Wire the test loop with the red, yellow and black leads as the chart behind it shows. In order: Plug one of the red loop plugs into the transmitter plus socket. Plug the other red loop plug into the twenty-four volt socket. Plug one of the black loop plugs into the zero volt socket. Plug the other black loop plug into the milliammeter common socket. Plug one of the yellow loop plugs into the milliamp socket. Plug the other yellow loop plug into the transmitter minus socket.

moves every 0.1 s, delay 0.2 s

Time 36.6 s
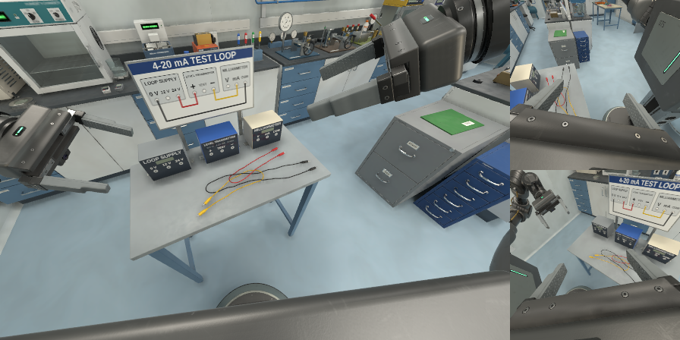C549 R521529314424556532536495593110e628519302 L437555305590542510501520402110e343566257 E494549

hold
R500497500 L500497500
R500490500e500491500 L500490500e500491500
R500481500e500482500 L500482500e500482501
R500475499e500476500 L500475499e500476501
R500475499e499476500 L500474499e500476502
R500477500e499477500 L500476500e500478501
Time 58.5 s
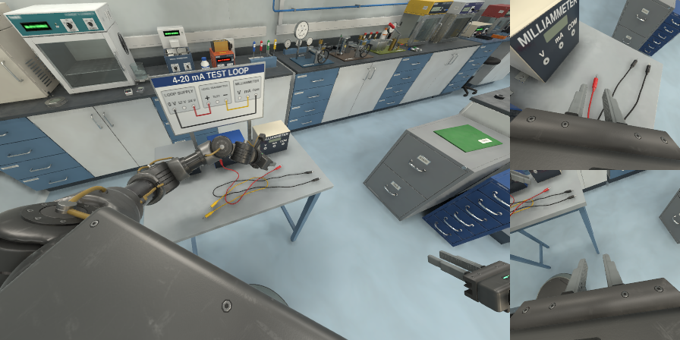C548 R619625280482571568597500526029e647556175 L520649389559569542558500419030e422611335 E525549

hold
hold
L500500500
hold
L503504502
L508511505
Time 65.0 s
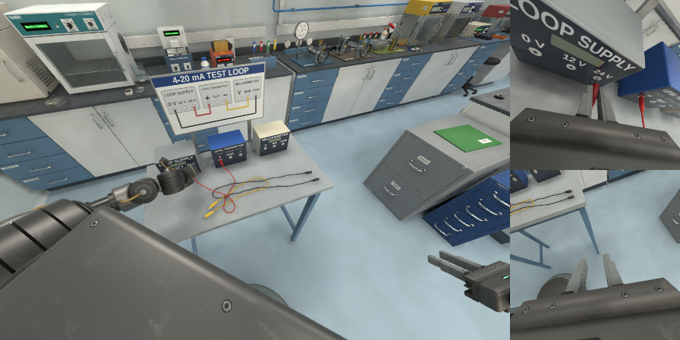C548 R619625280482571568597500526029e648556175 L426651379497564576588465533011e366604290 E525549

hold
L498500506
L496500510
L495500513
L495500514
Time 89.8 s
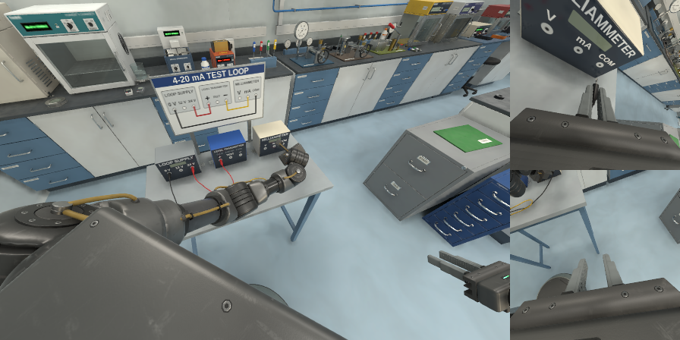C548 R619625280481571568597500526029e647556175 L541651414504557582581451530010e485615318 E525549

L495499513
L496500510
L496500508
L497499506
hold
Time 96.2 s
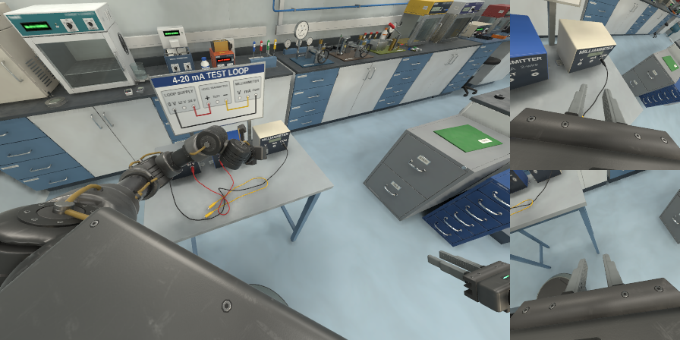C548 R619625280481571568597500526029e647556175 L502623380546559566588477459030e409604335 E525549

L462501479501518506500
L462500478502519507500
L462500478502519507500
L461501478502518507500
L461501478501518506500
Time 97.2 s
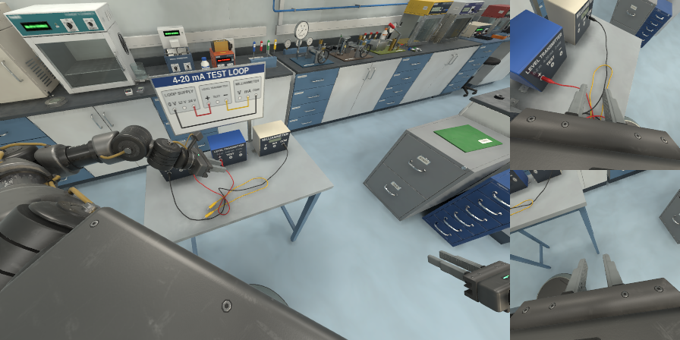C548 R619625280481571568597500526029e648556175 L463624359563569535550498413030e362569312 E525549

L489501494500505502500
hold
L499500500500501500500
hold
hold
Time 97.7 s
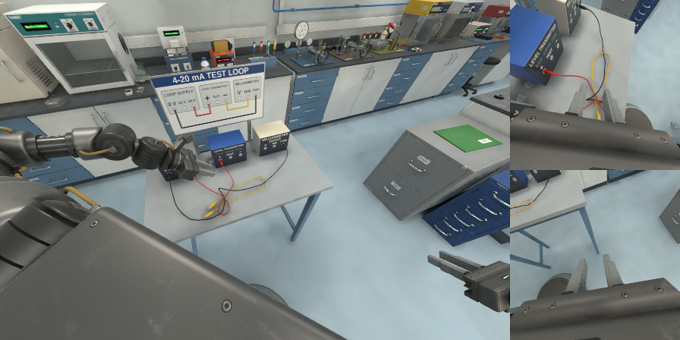C548 R619625280481571568597500526029e648556175 L458624356564571529542500409030e359558310 E525549

B500500501
B500500508
B500500520
R499500501 B500500534
L498500500 B500500545
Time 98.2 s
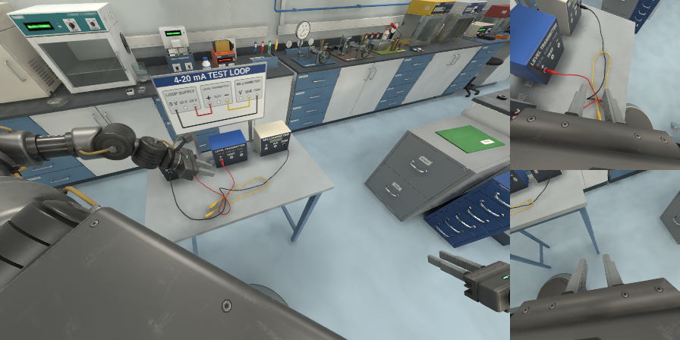C548 R619625280481571568597500526029e647556175 L458624356564571529542500409030e358558310 E525549

B500500555
R499499501 B500500564
L500500499 B500500571
L499500499 B500500576
L499500499500499500500 B500500578
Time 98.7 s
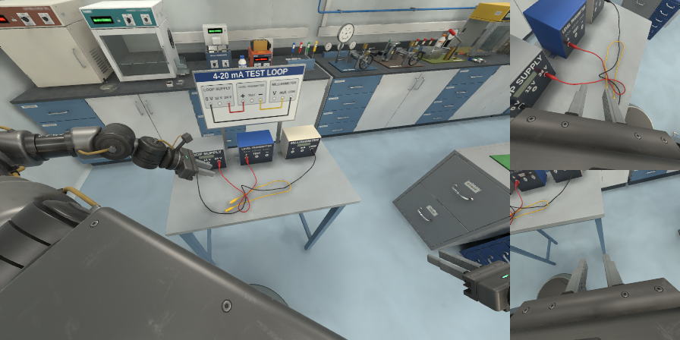C548 R619625280481571568597500526029e648556175 L457624356564571529542500409030e358557310 E525549

B500500580
L500500500 B500500580
B500500575
B500500569
B500500562
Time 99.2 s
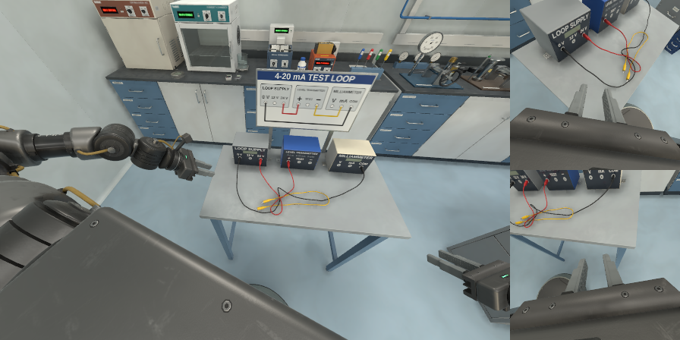C548 R619625280481571568597500526029e648556175 L457624356564571530542500409030e358556310 E525549

B500500553
L501500500 B500500542
B500500530
R501500499 B500500517
L502499500500501500500
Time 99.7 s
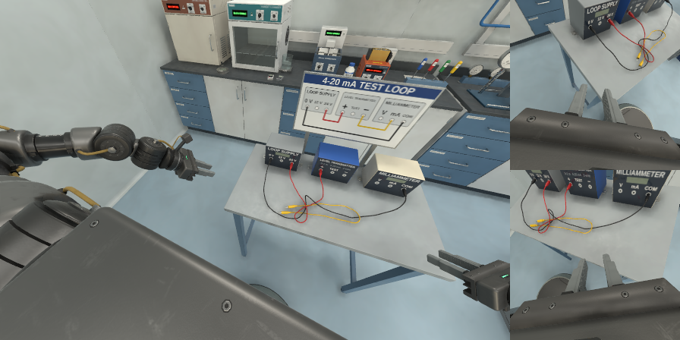C548 R619625280482571568597500526029e648556175 L457624356564571530542500409030e359557310 E525549

R501501498
hold
hold
R500499500
hold
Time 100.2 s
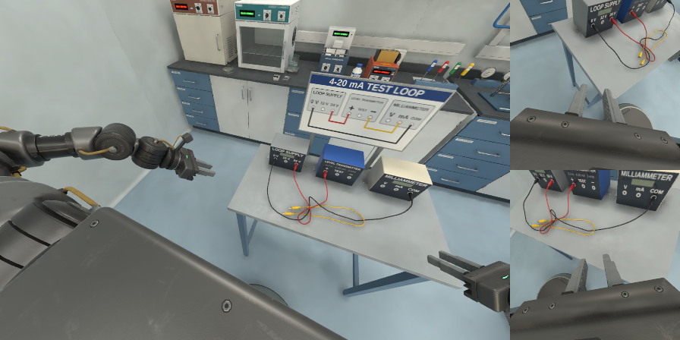C548 R619625280481571568597500526029e647556175 L458624356564571529542500409030e358558310 E525549

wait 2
E495500
E473500
E442500
E412501
E398501
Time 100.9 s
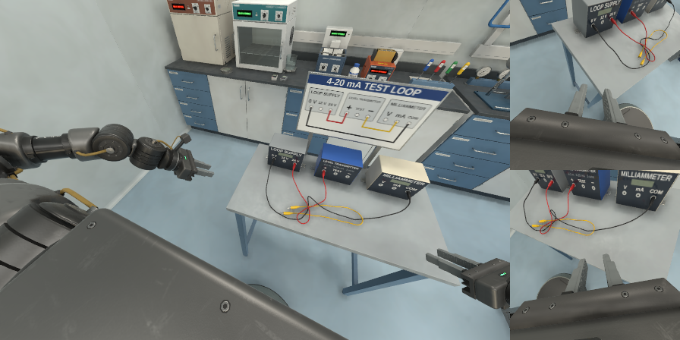C548 R616625286478571567595500531029e650556183 L451624354563571533546500411030e355558302 E522549

E407501
E435500
hold
hold
hold
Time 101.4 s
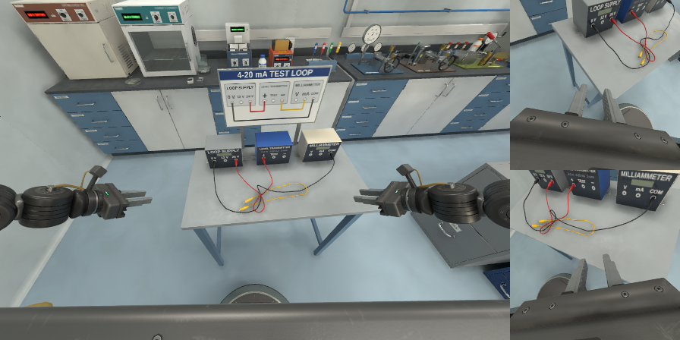C549 R581625332451571551573500569029e656556253 L403624322542571556580500440030e337558234 E496549

hold
hold
hold
R492502500500497500500
R482503501500493500500
R472505502500489500500
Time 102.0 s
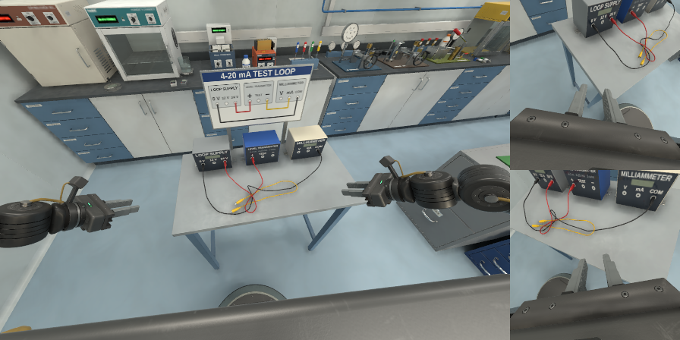C549 R577625334449571549570500572029e655557259 L400624319541571558582500442030e337558229 E495549

R465507502500486501500
R459509502500484501500
R455509503500482501500
R452509502500481500500
R452509502500481500500
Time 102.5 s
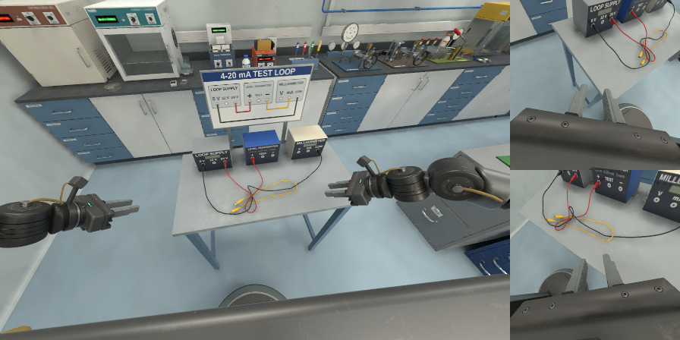C549 R559629336438570535550501587029e650569273 L400624319541571558582500442030e337558229 E495549

R453509502500481501500
R453509502500482501500
R453509501500482501500e466517541
R453509502500481501500
R454509502500481500500
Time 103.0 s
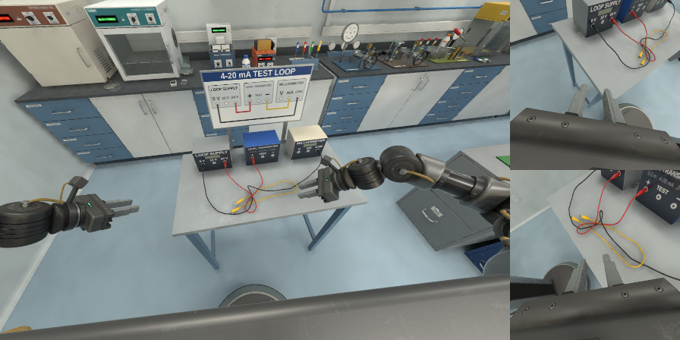C549 R534634337429569512518501598029e635582294 L400624319541571558582500442030e337558229 E495549

R453510502500481500500
R454509502500481501500
R454510501500481501500
R456509501501482501500
R455509502501482500500
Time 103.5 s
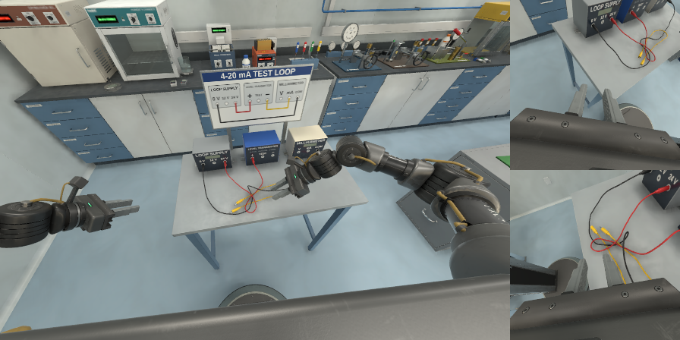C549 R510639338428568487484501599029e612587313 L400624319541571557582500442030e338558229 E495549

R456511502500482500500
R457513501500482500500
R464519499500486501500
R474522498501491500500
R485521497501496500500
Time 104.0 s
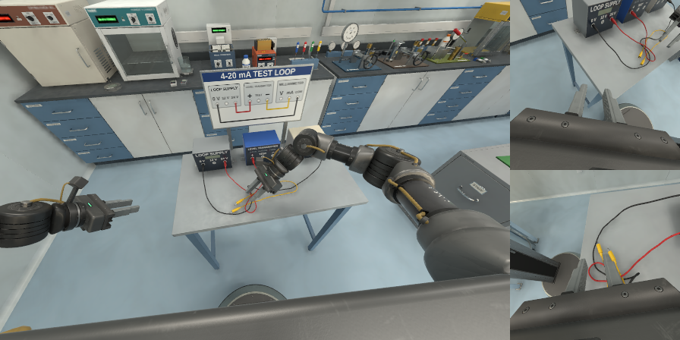C549 R489645338434567466455501589029e584587326 L400624319541571557582500442030e338558229 E495549

R492516498
R498510498500500500500
R500504500
hold
R500500500
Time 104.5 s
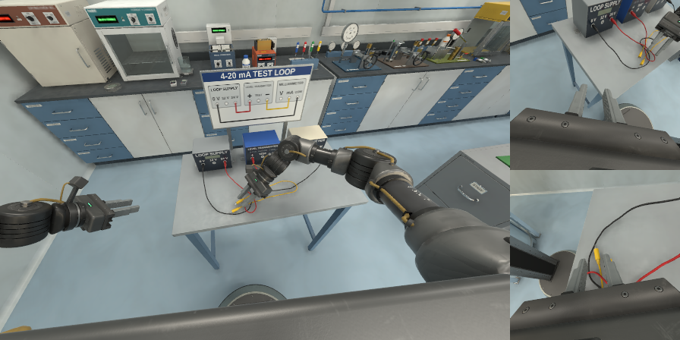C549 R484652338436568464451500587029e577590327 L400624319541571558582500442030e337558229 E495549

hold
R499500499501499499491
R497502499503498496500
R496503499504496493500
R495504498505495492500
R494504498506494491500
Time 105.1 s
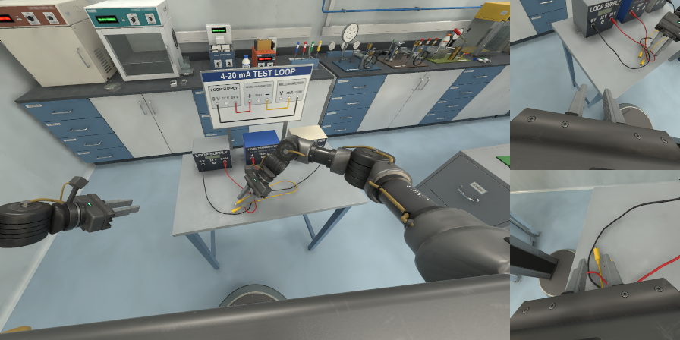C549 R483653337439571465450500586020e574588328 L400624319541571557582500442030e337558229 E495549

R494504497507494491500
R494506498506495491500
R494510497505496493500
R493513496503497495500
R494515496
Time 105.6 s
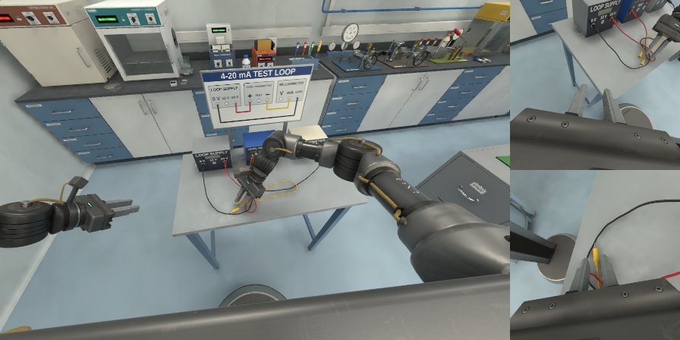C549 R480656336454582467442500581020e564583331 L400624319541571558582500442030e338558229 E495549

R495514496
R496513496
R497510497
hold
hold
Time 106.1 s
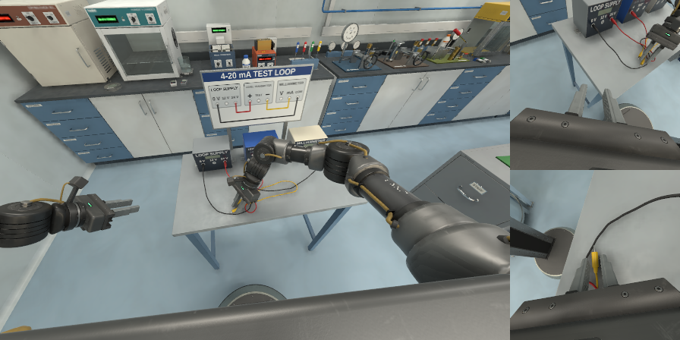C549 R478663334457584468440500580020e559586330 L400624319541571558582500442030e338558229 E495549

R500501500500500500479
hold
hold
hold
hold
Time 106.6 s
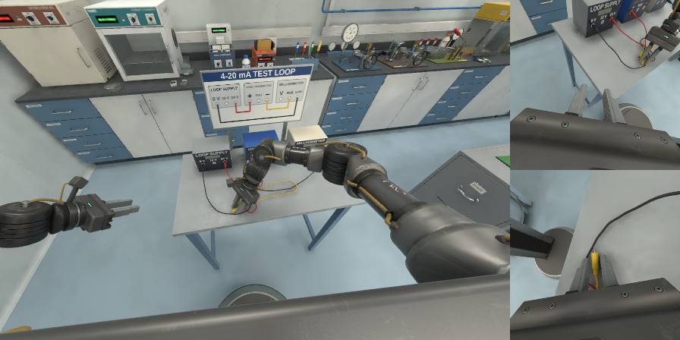C549 R477663335457584468440500580011e559586330 L400624319541571558582500442030e338558229 E495549

hold
R508499504
R516496510
R521489515500501500500
R521481513500502500500
R517469506500506500500
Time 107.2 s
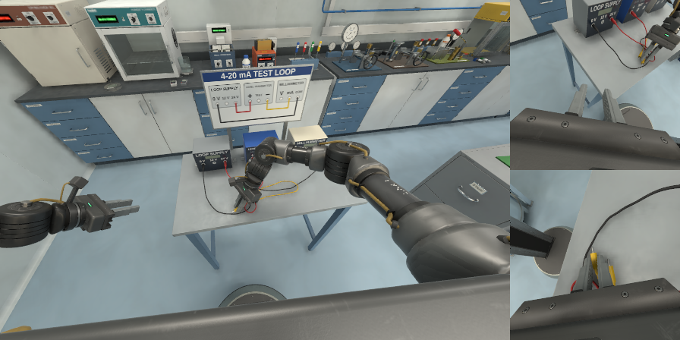C549 R482662337457584468440500580010e563584330 L400624319541571558582500442030e338558229 E495549

R513460499500509500500
R516463500500514500500
R522473504500517500500
R526482507499520500500
R527485509499520500500
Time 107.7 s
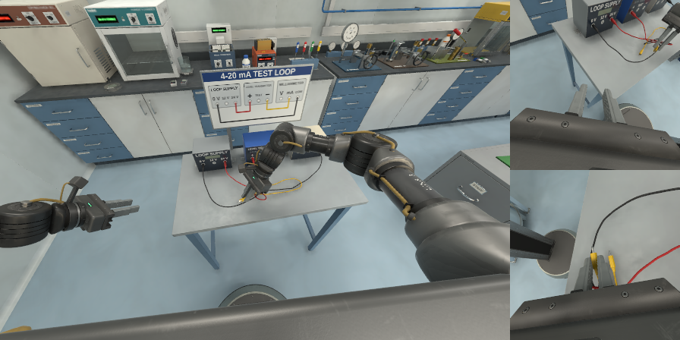C549 R490647340453585476454500589010e580579330 L400624319541571558582500442030e338558229 E495549

R528487509500520500500
R527486509500520500500
R527487508500520500500
R528488509500520500500
R529489511500520500500
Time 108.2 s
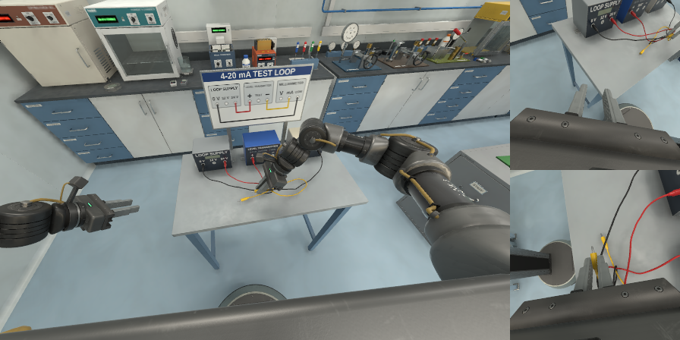C549 R504639344447585493488500599010e598578325 L400624319541571557582500442030e338558229 E495549

R529491512500520500500
R530493513500520500500
R530495514500520500500
R530497517500520500500
R530499518500520500500
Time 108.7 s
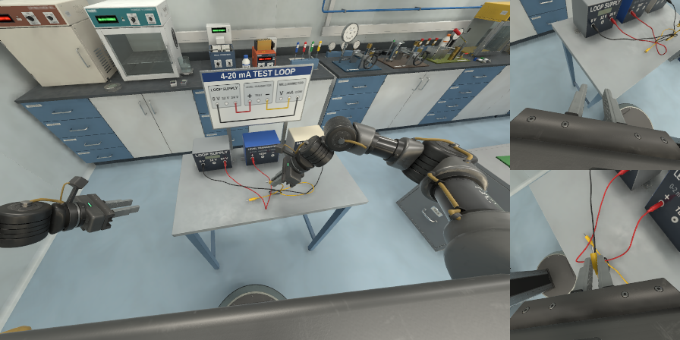C549 R519634350448584513524500597010e612577317 L400624319541571557582500442030e338558229 E495549

R531501519500520500500
R532503520500520500500
R532505522500520499500
R532507524500520499500
R532509525500520500500
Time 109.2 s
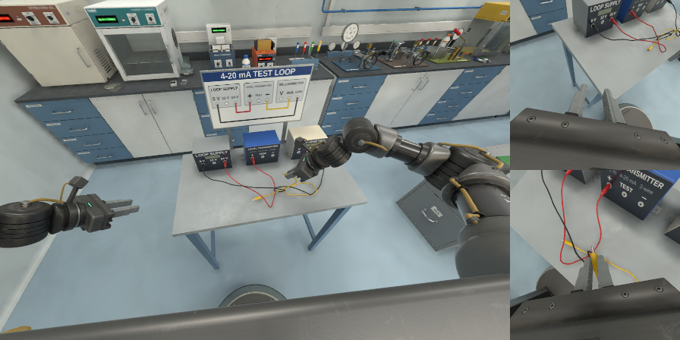C549 R535634359455584530556501583010e621576311 L400624319541571557582500442030e338558229 E495549

R533511525500520500500
R534512526500520500500
R534512526501520499500
R533512526501520499500
R533512526500520500500
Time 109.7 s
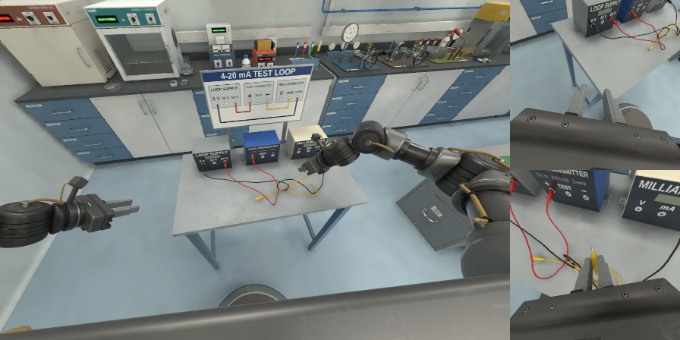C549 R552640372469585543581501558010e624578308 L400624319541571558582500442030e338558229 E495549

R532512526500520500500
R530512527500519500500
R523515529501516499500
R514516530501512499500
R504515525500508500500
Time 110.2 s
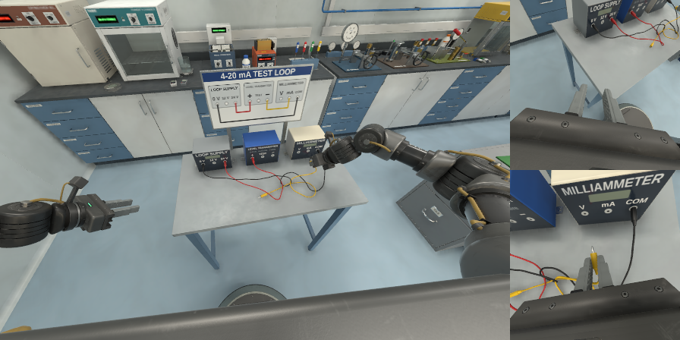C549 R568646386485585551596501527010e622581309 L400624319541571558582500442030e337558229 E495549

R500511519500505500500
R498505510
R499501503
hold
hold
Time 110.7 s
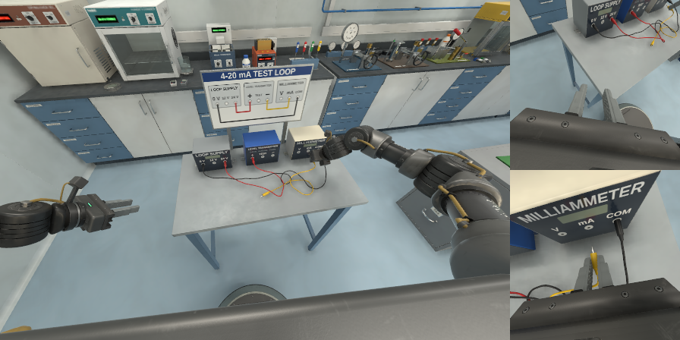C549 R570652396491585552599500517010e616583312 L400624319541571557582500442030e338558229 E495549

hold
hold
hold
hold
R500499507
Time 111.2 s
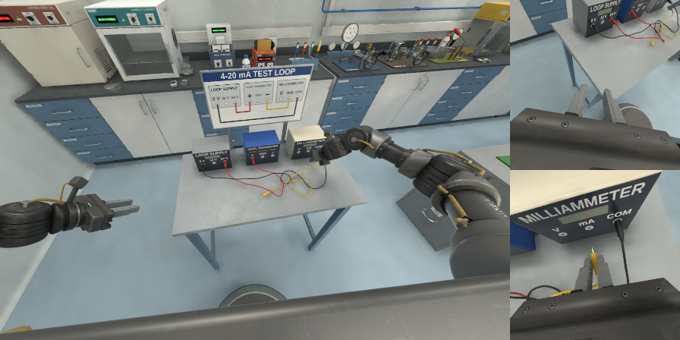C549 R570652396491585553599500517010e616583312 L400624319541571557582500442030e338558229 E495549

R499498515500501500500
R498498518500502500500
R497498516
R498499513
R498499510501500500500
R499500508
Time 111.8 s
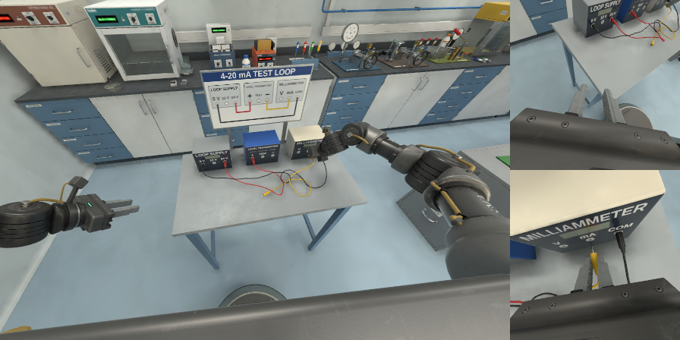C549 R569651402492585553599500515010e611582316 L400624319541571557582500442030e338558229 E495549

R499500507
hold
hold
hold
R499500507
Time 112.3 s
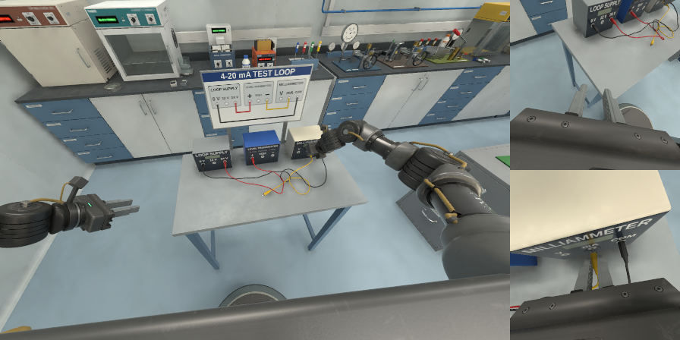C548 R568651406492585553599500515010e609582318 L400624319541571558582500442030e338558230 E495549

R498500512
R498500514
R498500515
R498501515
hold
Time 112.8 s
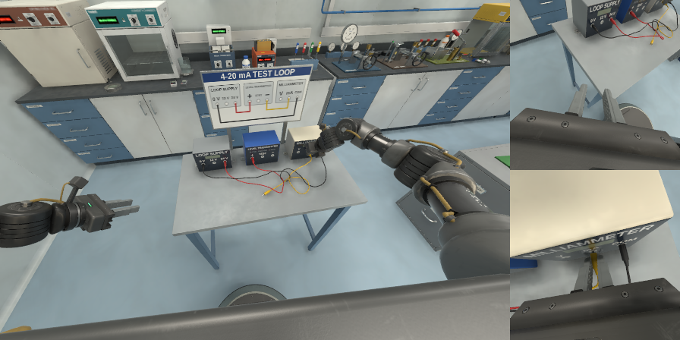C548 R568651409492585552599500516010e605582321 L400624319541571558582500442030e338558231 E495549

hold
R499500504
R500500498
R501500497
hold
hold
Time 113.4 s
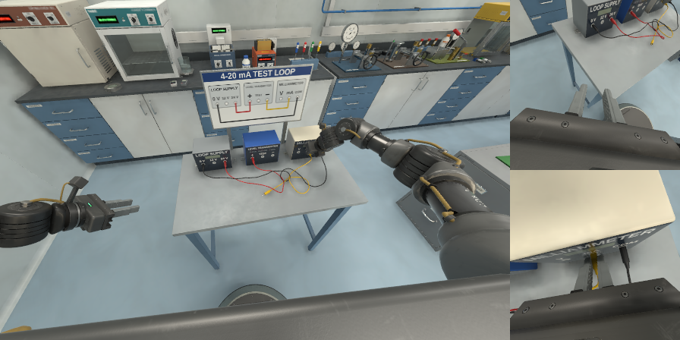C549 R568651407492585553599500515011e607582318 L400624319541571557582500442030e337558229 E495549

R499499498
R500499498
L501500500
hold
R500499497 L500499499
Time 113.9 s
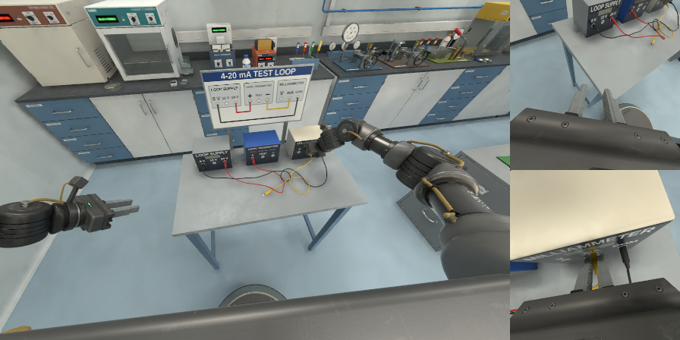C549 R568651407492584553599500515011e608582318 L400624319541571557582500442030e337558229 E495549

R500499497500500500519
hold
R500499498
hold
hold
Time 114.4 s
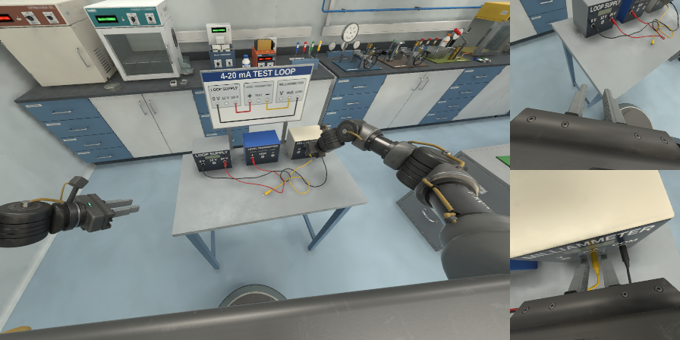C549 R568651407492584553599500515030e608582318 L400624319541571558582500442030e337558229 E495549

hold
hold
hold
R501491495
R502483489
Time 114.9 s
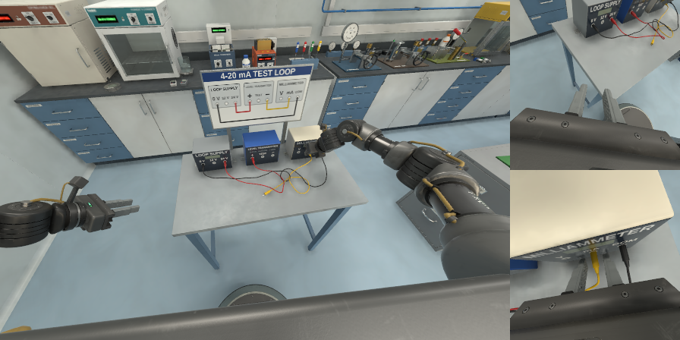C549 R568651407492584553599500515030e608582318 L400624319541571557582500442030e338558229 E495549

R500476483500497500500
R496477480500492501500
R490484482500487502500
R486494486501483503500
R482501488501481503500
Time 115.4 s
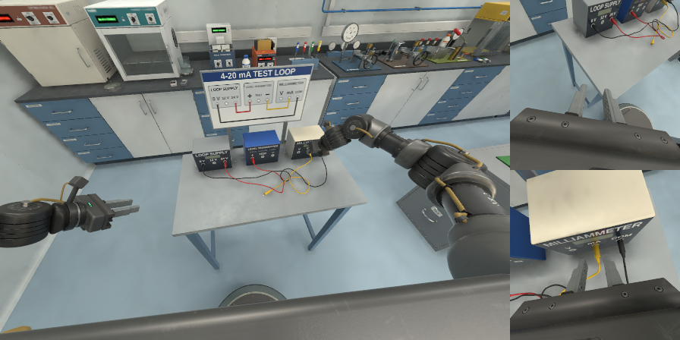C549 R567642400487584553598501522030e616578315 L400624319541571558582500442030e338558229 E495549

R482502489501481503500
R482501489501481503500
R483500488501481503500
R483501487501481503500
R483501488501481503500
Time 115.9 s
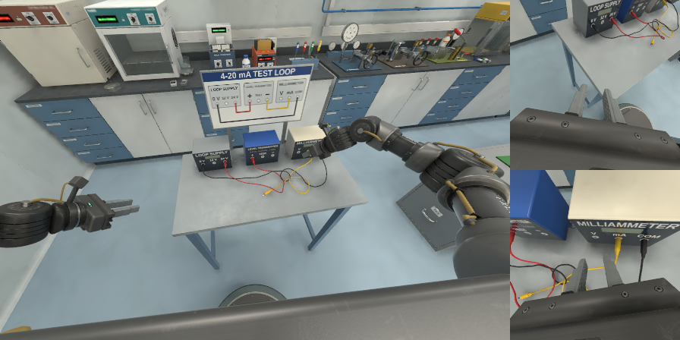C549 R558642394467582547585505552030e619579312 L400624319541571557582500442030e338558229 E495549

R483501488501481503500
R483500488501481503500
R484500487501481503500
R484500487501481503500
R484501487501481502500
